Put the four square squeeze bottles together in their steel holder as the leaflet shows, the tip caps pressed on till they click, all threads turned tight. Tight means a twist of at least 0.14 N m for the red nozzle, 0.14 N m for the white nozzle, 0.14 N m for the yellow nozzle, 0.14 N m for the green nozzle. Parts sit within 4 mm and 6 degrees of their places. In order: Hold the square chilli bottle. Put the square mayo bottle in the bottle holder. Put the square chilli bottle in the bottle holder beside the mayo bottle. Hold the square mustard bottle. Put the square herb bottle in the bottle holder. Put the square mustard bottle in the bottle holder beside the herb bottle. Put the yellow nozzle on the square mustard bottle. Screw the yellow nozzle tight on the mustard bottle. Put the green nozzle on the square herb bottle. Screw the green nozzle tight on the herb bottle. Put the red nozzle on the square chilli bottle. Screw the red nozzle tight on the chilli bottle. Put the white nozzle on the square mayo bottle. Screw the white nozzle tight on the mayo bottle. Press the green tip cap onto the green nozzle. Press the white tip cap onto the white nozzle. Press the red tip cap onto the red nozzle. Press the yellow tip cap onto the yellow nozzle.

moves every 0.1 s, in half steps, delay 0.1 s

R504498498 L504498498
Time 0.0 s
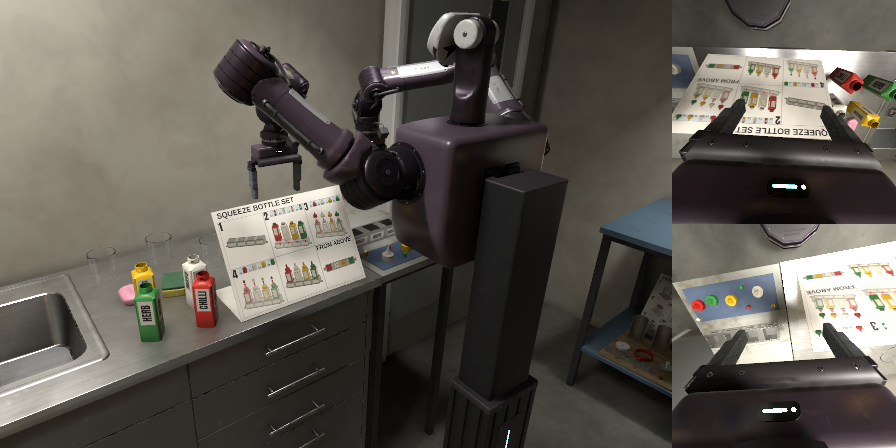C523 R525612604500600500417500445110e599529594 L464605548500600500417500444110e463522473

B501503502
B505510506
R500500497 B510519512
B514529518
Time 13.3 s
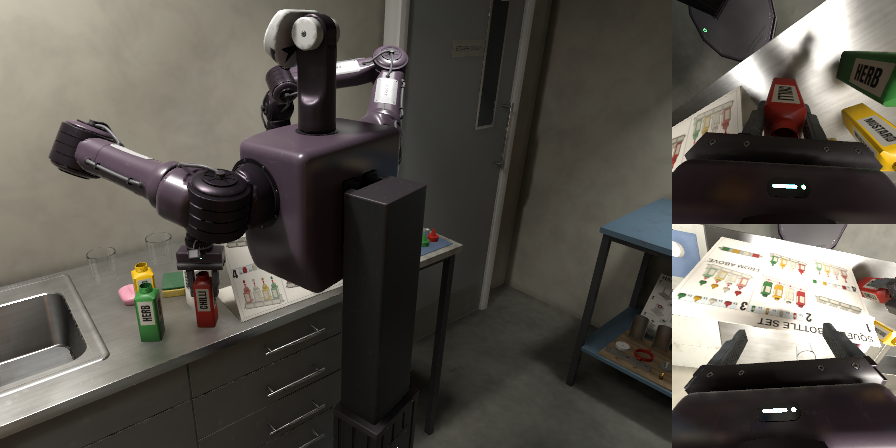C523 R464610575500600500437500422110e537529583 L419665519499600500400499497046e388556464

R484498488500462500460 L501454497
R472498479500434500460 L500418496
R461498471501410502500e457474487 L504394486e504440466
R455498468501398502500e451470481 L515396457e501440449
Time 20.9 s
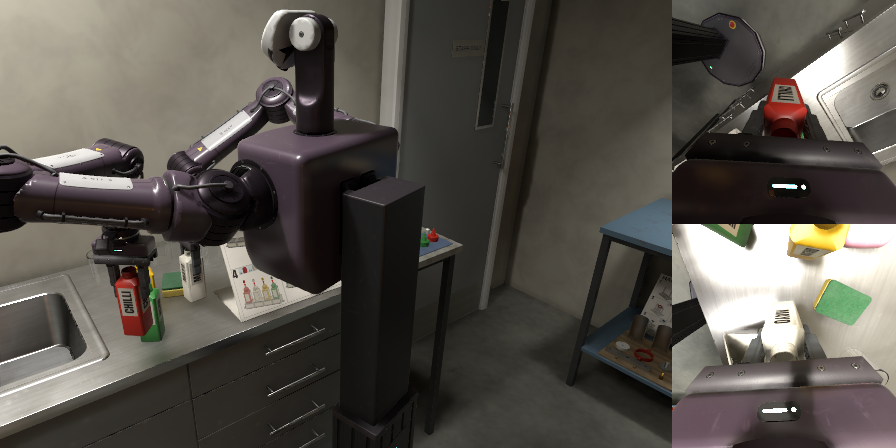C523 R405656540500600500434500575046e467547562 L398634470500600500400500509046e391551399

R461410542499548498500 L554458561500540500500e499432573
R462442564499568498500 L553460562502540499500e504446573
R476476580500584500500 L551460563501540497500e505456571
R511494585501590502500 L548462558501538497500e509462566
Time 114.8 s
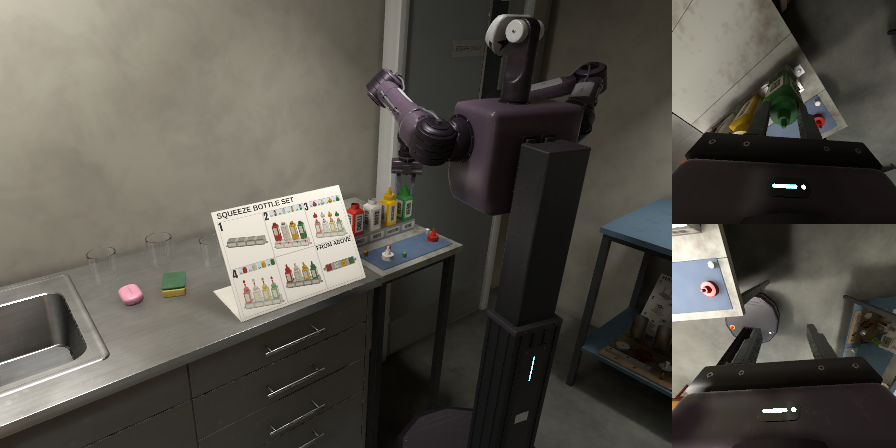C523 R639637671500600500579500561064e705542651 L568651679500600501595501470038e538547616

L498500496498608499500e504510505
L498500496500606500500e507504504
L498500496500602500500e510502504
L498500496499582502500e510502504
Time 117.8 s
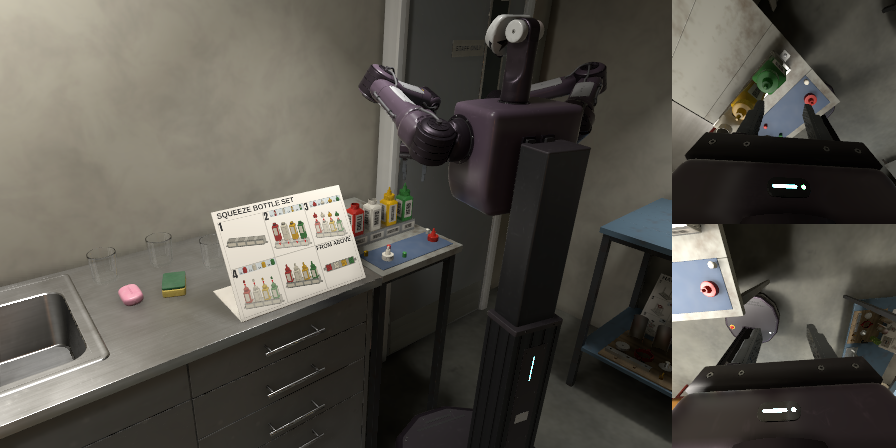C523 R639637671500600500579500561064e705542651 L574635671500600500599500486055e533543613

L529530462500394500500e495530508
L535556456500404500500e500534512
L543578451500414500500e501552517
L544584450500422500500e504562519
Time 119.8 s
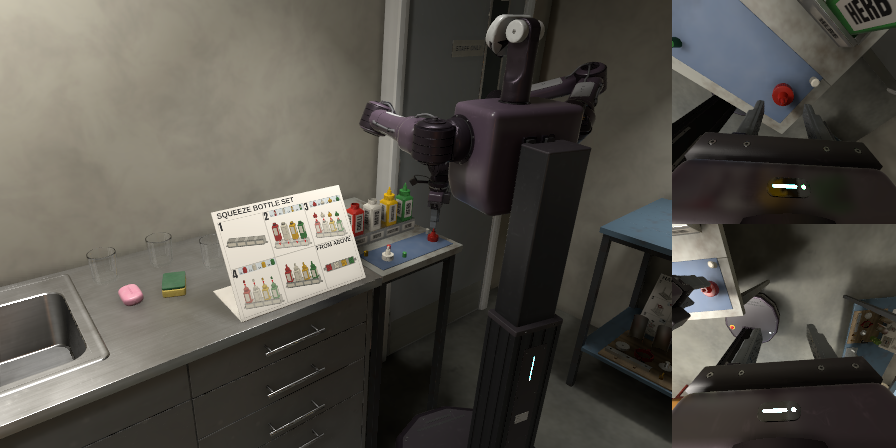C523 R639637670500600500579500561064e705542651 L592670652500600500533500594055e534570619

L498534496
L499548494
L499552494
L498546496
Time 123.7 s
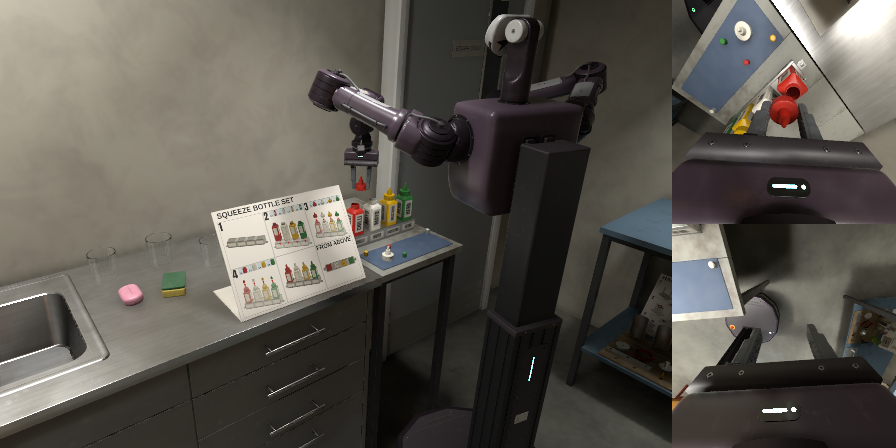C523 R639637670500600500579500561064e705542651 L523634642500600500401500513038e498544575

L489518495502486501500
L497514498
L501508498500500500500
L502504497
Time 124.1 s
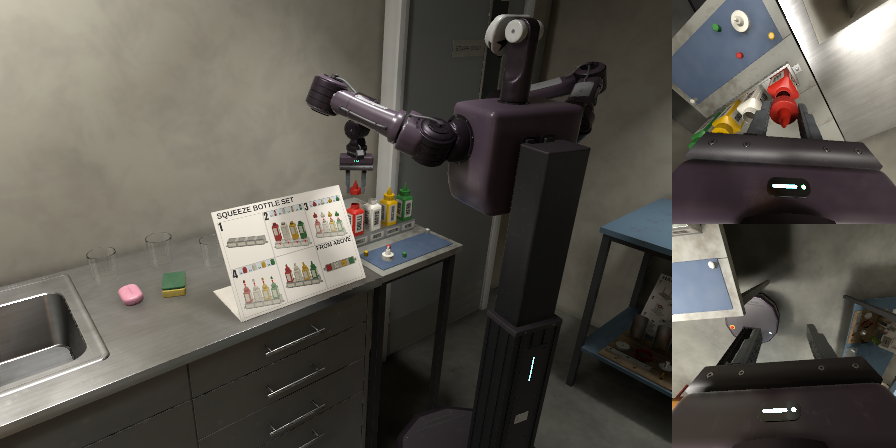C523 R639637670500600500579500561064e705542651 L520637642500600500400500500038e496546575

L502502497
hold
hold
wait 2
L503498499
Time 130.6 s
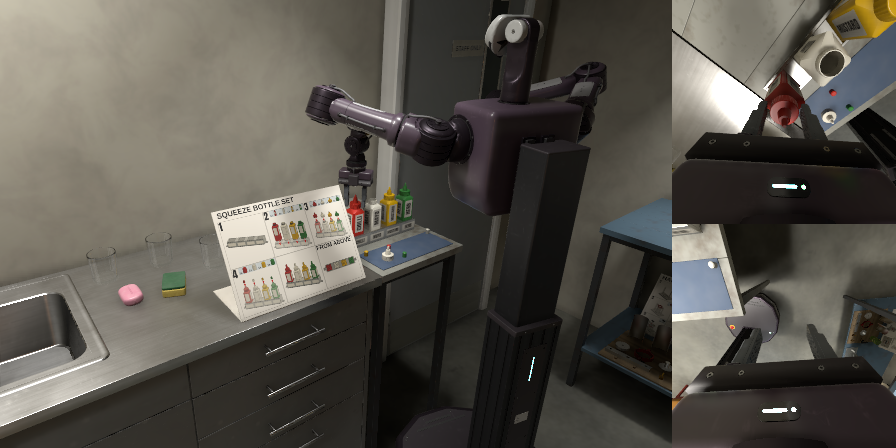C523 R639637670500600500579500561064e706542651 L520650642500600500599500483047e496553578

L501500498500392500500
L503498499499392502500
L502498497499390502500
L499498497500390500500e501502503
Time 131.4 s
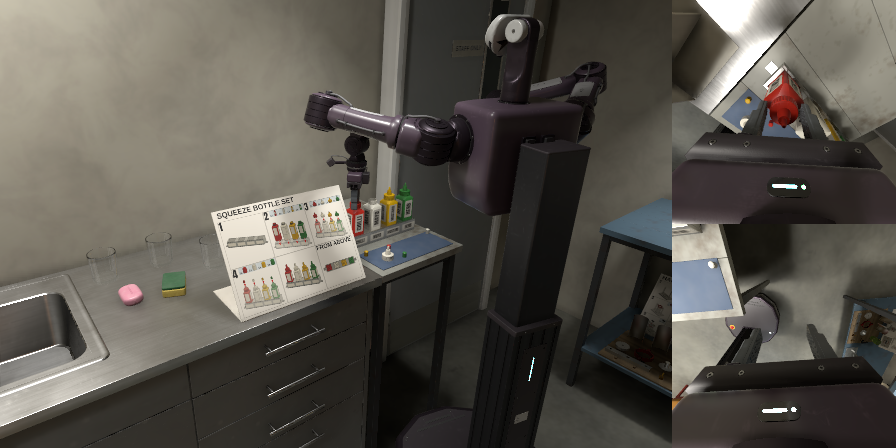C523 R639637670500600500579500561064e705542651 L520650642500600500507500600047e494558577

L501498498500392500500e501506506
L501500498500390500500e503500507
L501500498500390500500e505494508
L501498498500392500500
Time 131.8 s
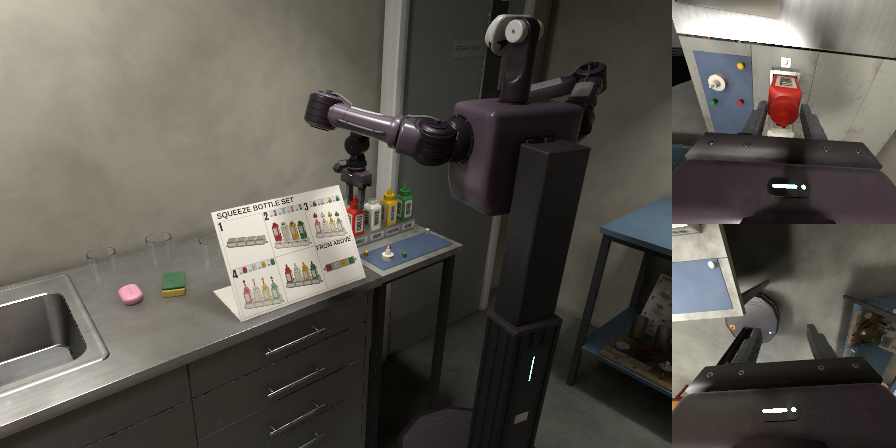C523 R639637670500600500579500561064e705542651 L520650643500600500431500572047e494557577

L501496498500390500500e503498507
L499498497500398500500
L499498497500438500500e503498507
L500500496500478500500
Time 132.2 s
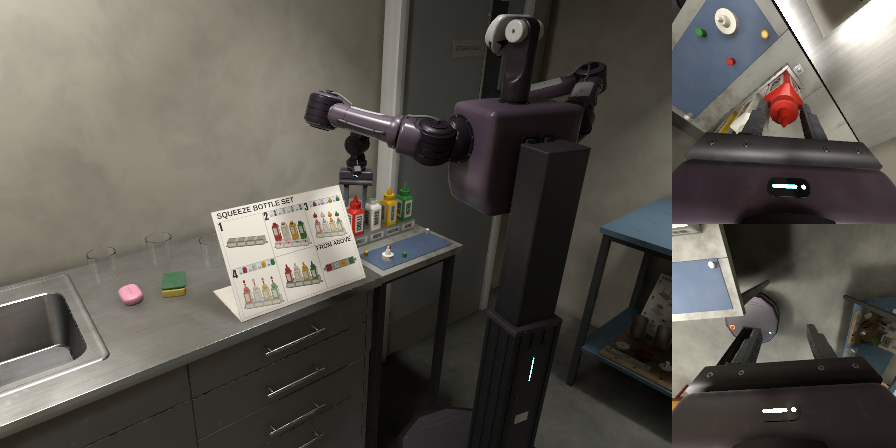C523 R639637670500600500579500561064e705542651 L520650643500600500400500504047e494557577

hold
hold
L501498498500500500481
hold
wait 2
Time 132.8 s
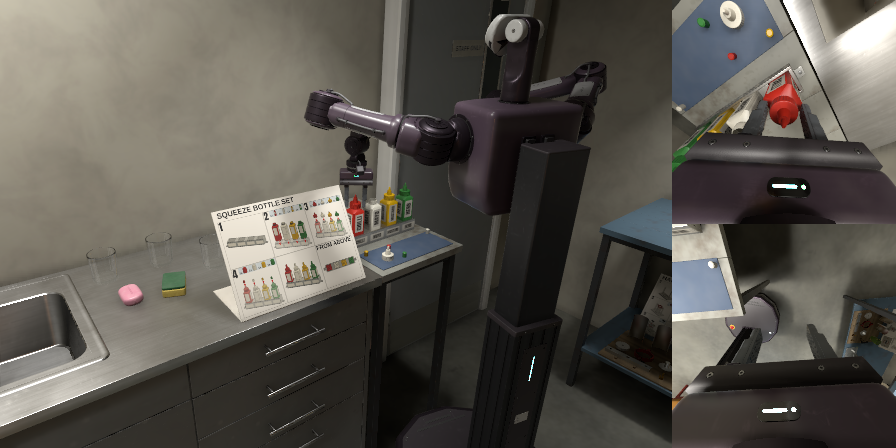C523 R639637670500600500579500561064e705542651 L520650642500600500400500500047e495556577

hold
hold
L501498498500508500500
L501500498500546500500
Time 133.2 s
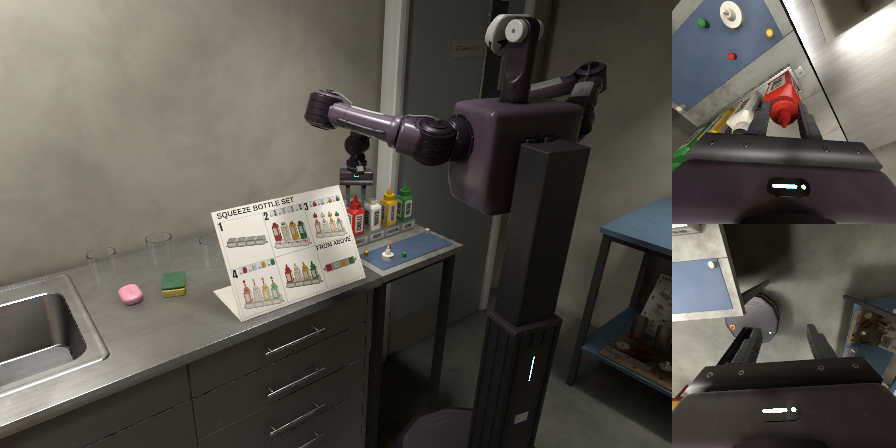C523 R639637670500600500579500561064e705542651 L520650642500600500400500500038e495556577

L501500498500588500500
L502500497500606500500e506486506
L502500497500610500500
L502500497500610500500e509480508
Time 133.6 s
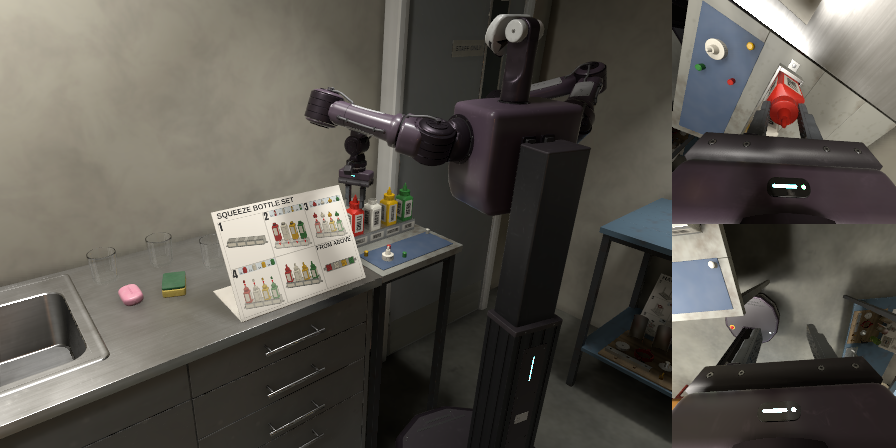C523 R639637670500600500579500561064e705542651 L520650642500600500415500552038e495555578

L501500498500610500500
L501500498498610499500
L502500497498610499500
L502500497501610498500e501500503
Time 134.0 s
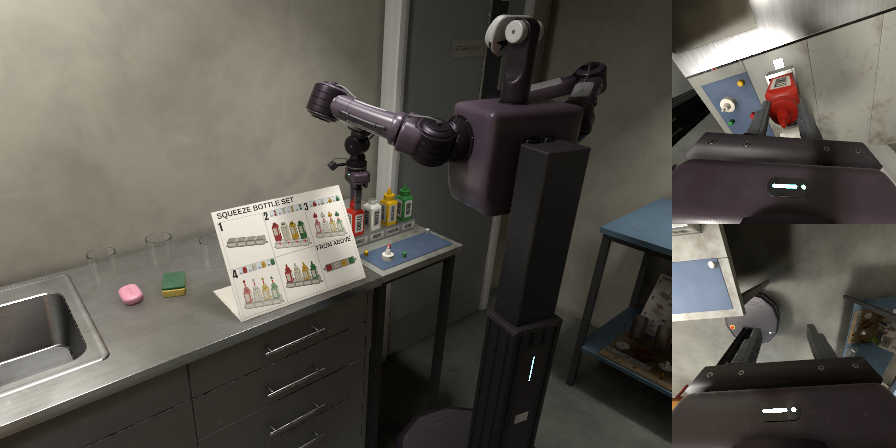C523 R639637670500600500579500561064e706542650 L520650643500600500482500598038e497551579

L502500497501608498500
L502500497498608499500e500506504
L502500497498610499500
L500500496498610499500e501502506
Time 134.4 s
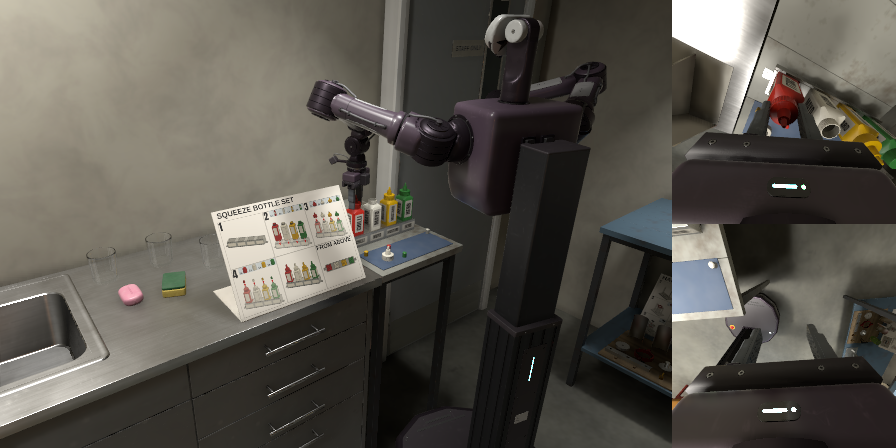C523 R639637670500600500579500561064e705542651 L520650643500600500561500579038e497551579

L500500496500610500500
L500500496500610500500
L501500498498610499500e502506508
L501500498498610499500
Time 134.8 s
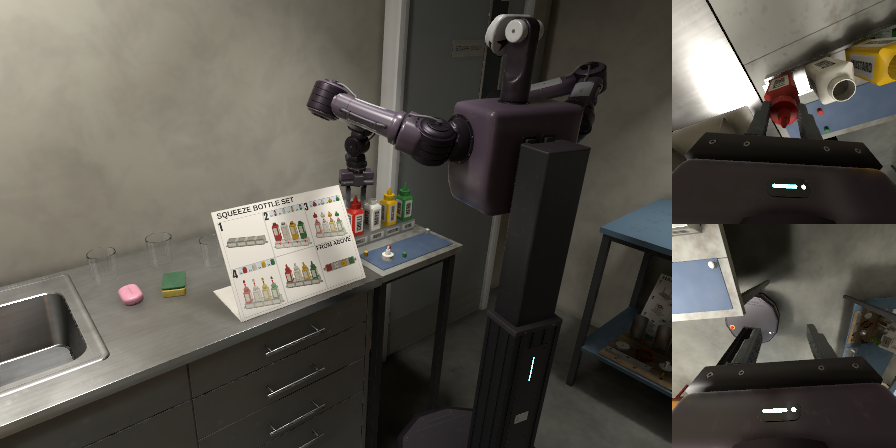C523 R639637670500600500579500561064e706542651 L520650642500600500600500508038e497550578

L499500497500610500500
L500500496500610500500e501504506
L502500497500600500500
L499500497500562500500
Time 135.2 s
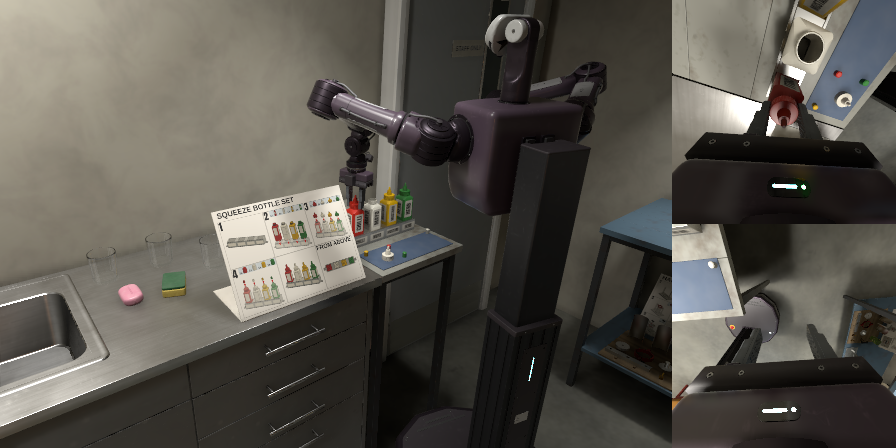C523 R639637670500600500579500561064e705542651 L520651643500600500573500431038e497550578

L499500497500522500500
hold
hold
L501498498500500500510
L501498498500500500509
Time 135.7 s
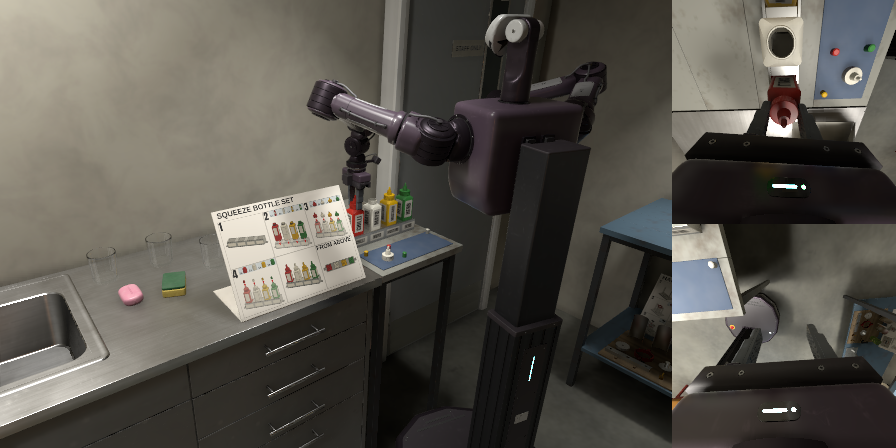C523 R639637670500600500579500561064e705542651 L520651642500600500551500414038e497550578

hold
hold
L502498497500492500500
L501500498500454500500
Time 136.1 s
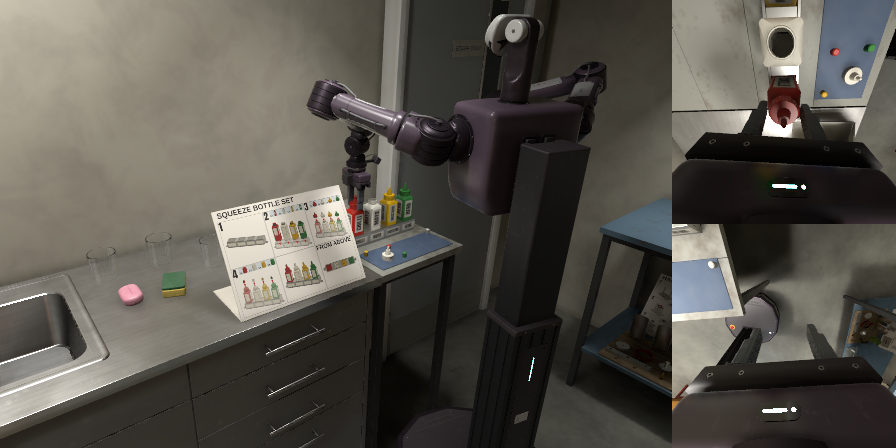C523 R639637670500600500579500561064e705542651 L520651643500600500552500414047e497550578

L499500497500412500500
L499498497500394500500
L501498498500392500500
L502500497499390502500e498512503
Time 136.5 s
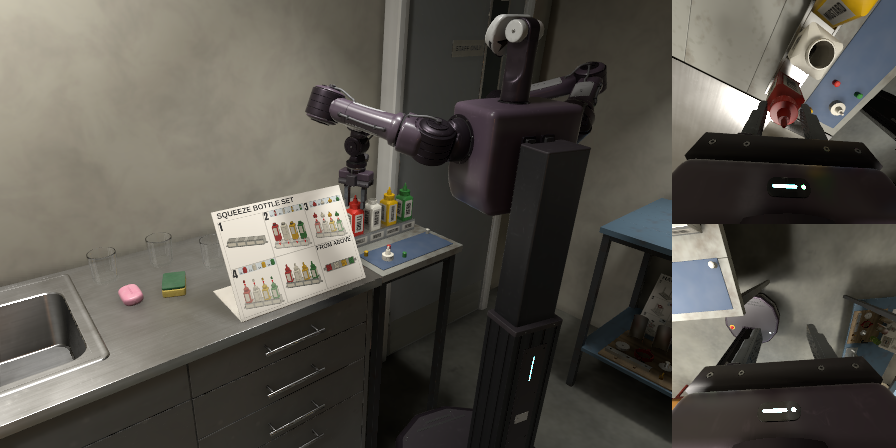C523 R639637670500600500579500561064e705542651 L520651643500600500593500463047e496553578

L502500497500390500500
L501498498500392500500
L501498498500392500500
L499498497500390500500e503500507
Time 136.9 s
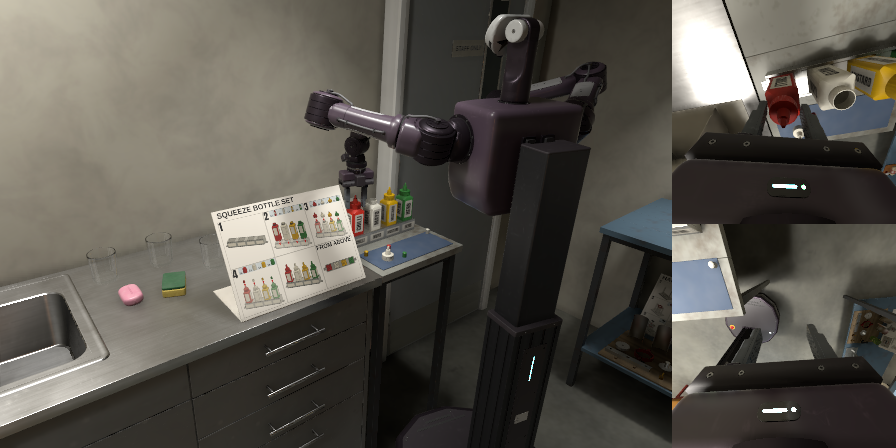C523 R639637670500600500579500561064e705542651 L520651643500600500585500553047e494558577

L499500497500390500500e505494508
L501498498500390500500
L502498497500390500500e503504507
L501498498499392502500e505492508
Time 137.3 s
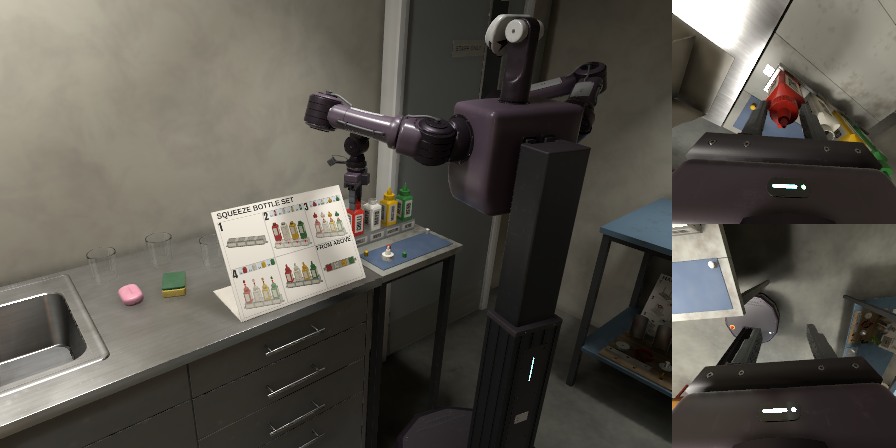C523 R639637670500600500579500561064e705542651 L520651642501600500527500596047e494558577

L501498498500392500500
L501500498500390500500e499506502
L500500496500390500500e505494508
L501498498500390500500
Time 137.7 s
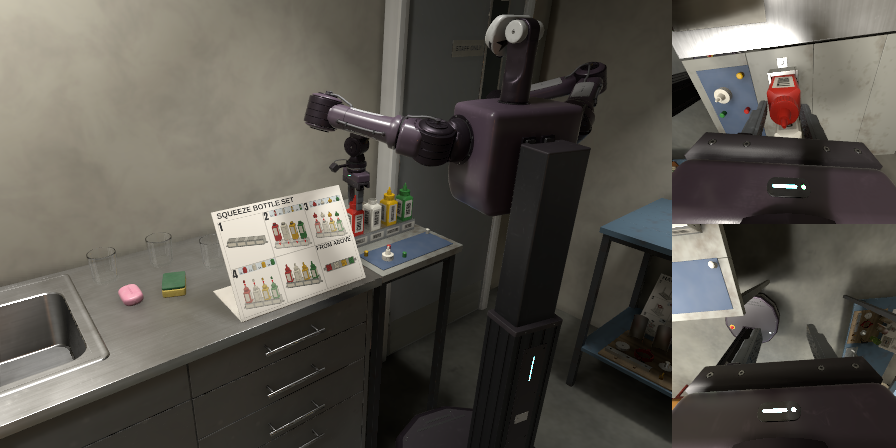C523 R639637670500600500579500561064e706542650 L520651643500600500447500585047e494558577

L501498498500390500500e501508506
L499498497500390500500e505494508
L501498498500400500500
L502500497500438500500
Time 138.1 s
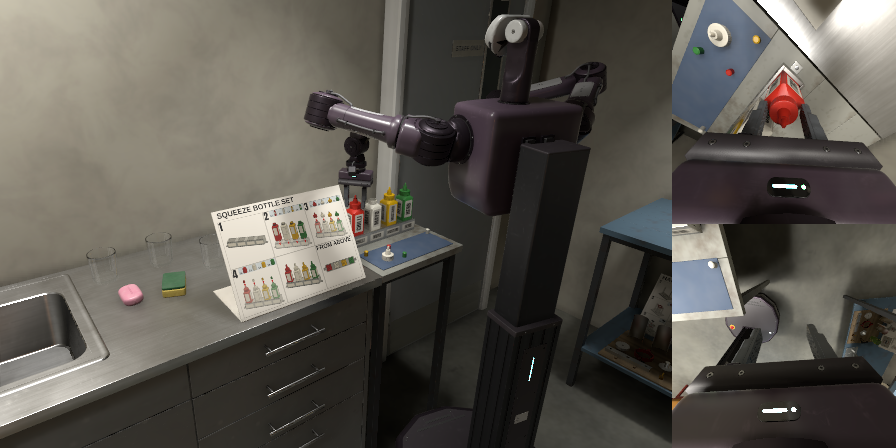C523 R639637670500600500579500561064e706542651 L520650643500600500402500518047e494557577

L500500496500478500500
hold
hold
L501498498500500500481
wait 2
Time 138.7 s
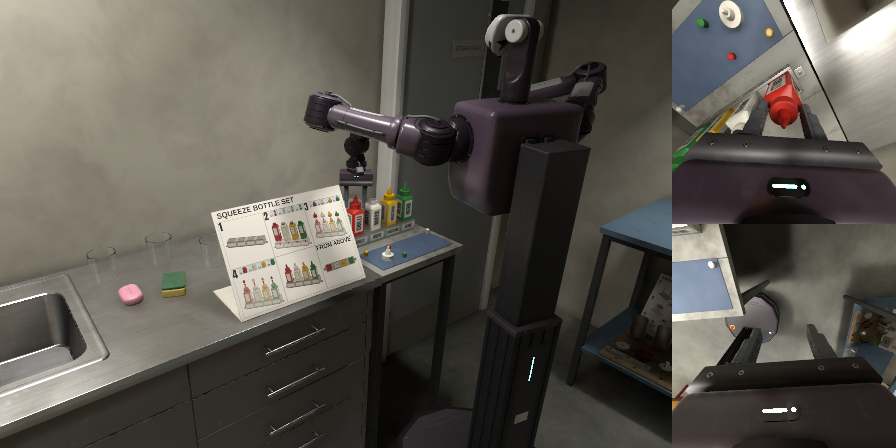C523 R639637670500600500579500561064e705542651 L520651642500600500400500500047e494558577

hold
hold
hold
L501498498500508500500
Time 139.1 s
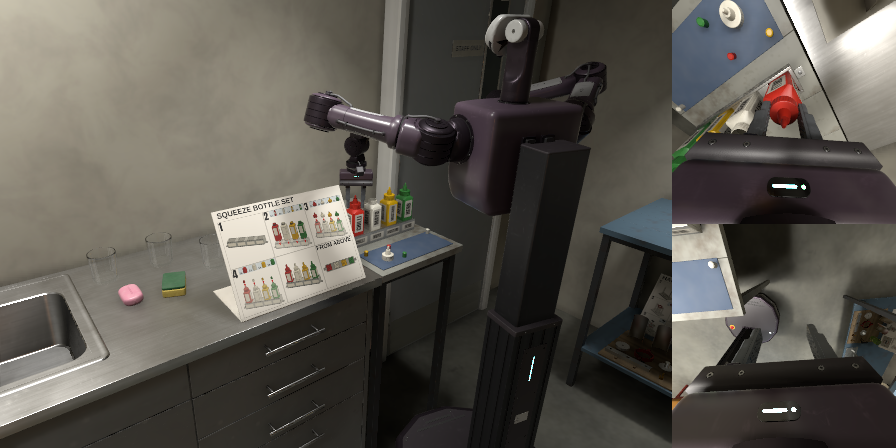C523 R639637670500600500579500561064e705542651 L520651642500600500400500500038e494558577

L501500498500546500500e505492508
L501500498500588500500
L502500497500606500500e508482510
L502500497500610500500
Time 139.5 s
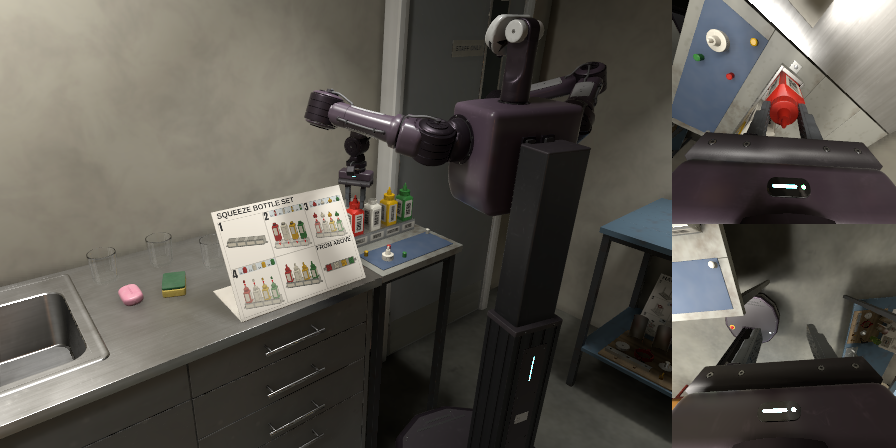C523 R639637670500600500579500561064e705542651 L520651643500600500410500543038e495556577

L502500497500610500500
L502500497500610500500e508486510
L502500497500610500500
L502500497500610500500
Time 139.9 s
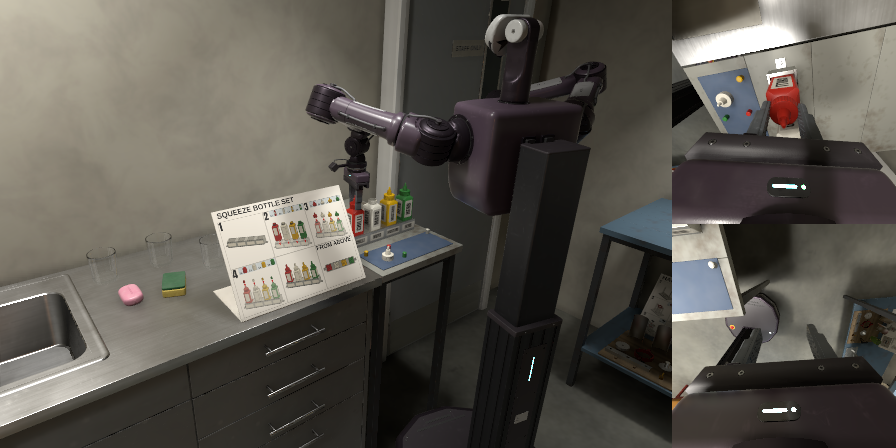C523 R639637670500600500579500561064e705542651 L520651643500600500472500596038e496553578

L501500498498608499500
L501500498498608499500
L502500497501610498500e501506503
L500500496501610498500
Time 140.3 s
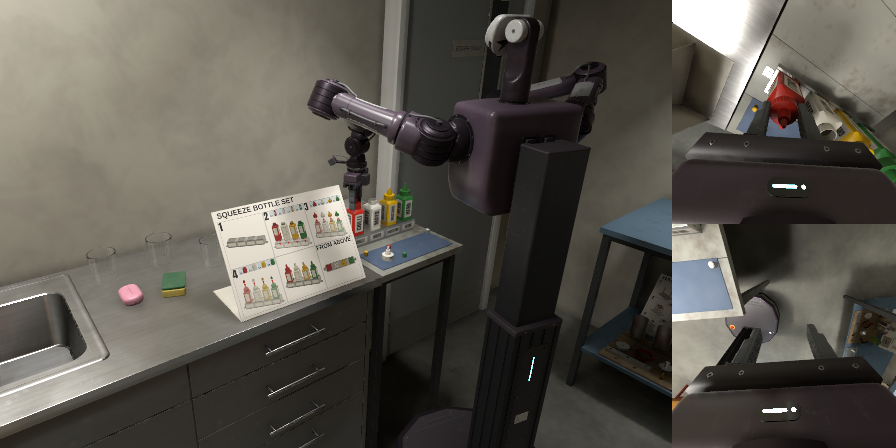C523 R639637670500600500579500561064e705542651 L520651643500600500552500585038e497550579

L500500496498610499500
L502500497500610500500e500508507
L502500497500610500500
L499500497498610499500e500506504
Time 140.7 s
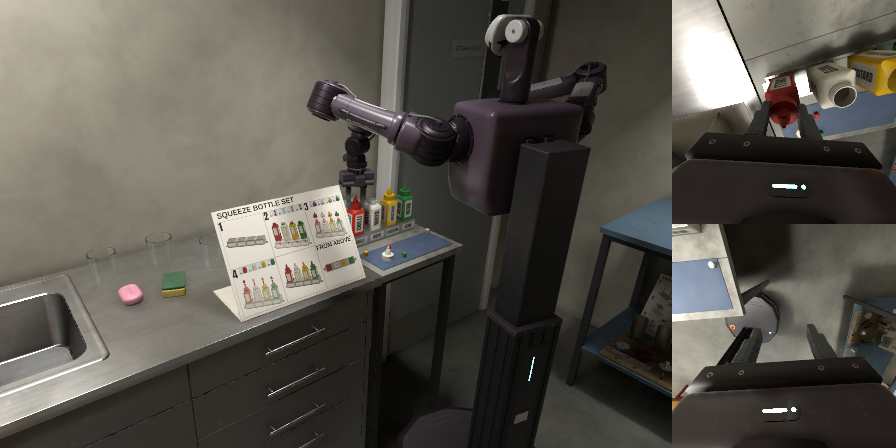C523 R639637670500600500579500561064e706542651 L520651643499600500598500518038e497551579

L499500497498610499500
L502500497500608500500
L502500497500606500500e501506506
L499500497500602500500
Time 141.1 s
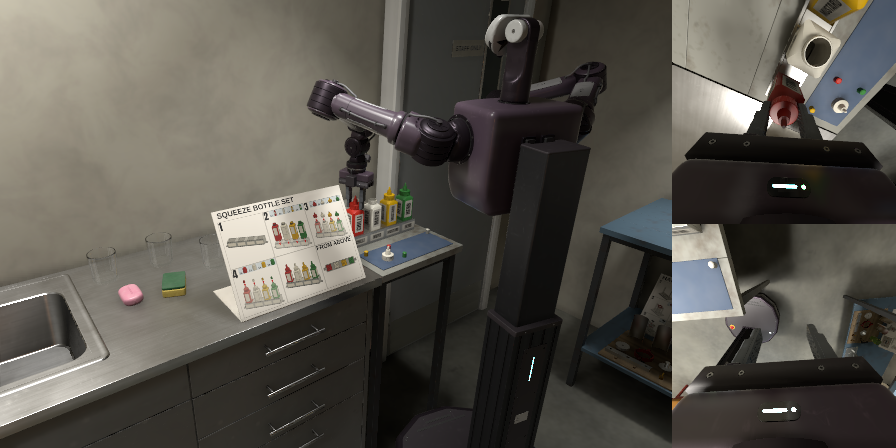C523 R639637670500600500579500561064e705542651 L520651643499600500580501440038e497550579

L499500497498584499500
L501500498500562500500
L502500497500544500500
L500498496500532500500e501506506
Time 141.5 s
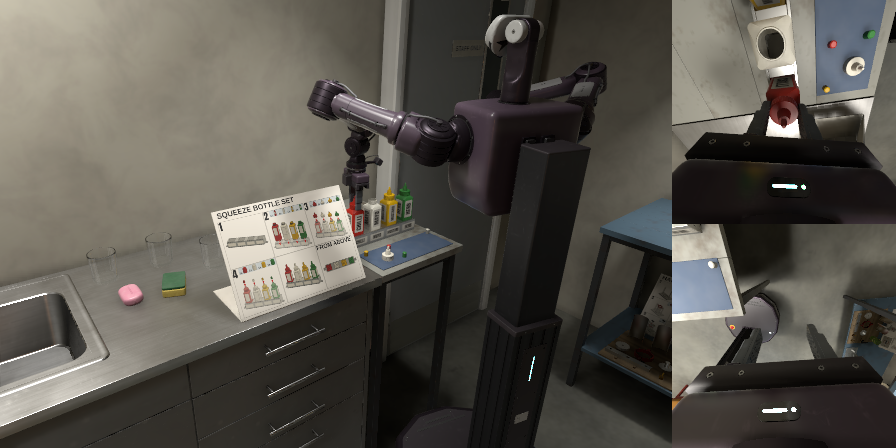C523 R639637670500600500579500561064e706542650 L520651642500600500536500407038e497550579

L501498498500520500500
hold
hold
hold
hold
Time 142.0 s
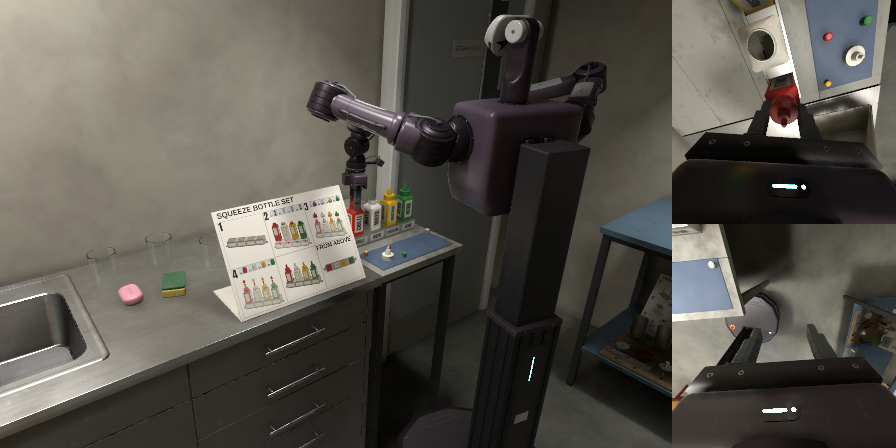C523 R639637670500600500579500561064e706542650 L520651642500600500527500404037e497551578

hold
L504498498
hold
hold
L504498498500504500513
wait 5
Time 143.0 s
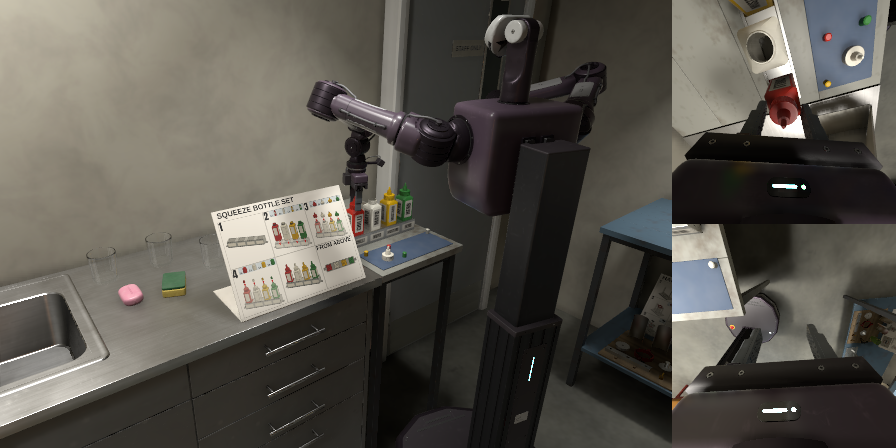C523 R639637670500600500579500561064e706542650 L520651643500600500526500403050e497551579

hold
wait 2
L499500497
L498500496
hold
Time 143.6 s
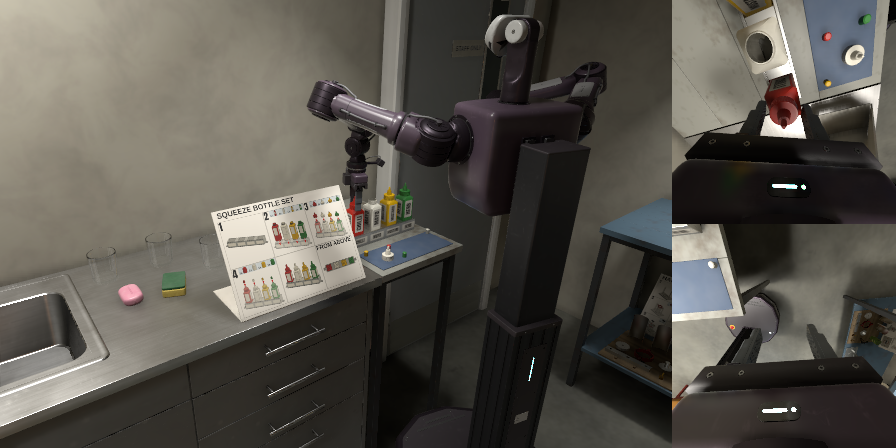C523 R639637670500600500579500561064e706542650 L520651643500600500525500403050e497551579

hold
hold
L501480498500494500506
L502458497500484500500
L504432493500464500500
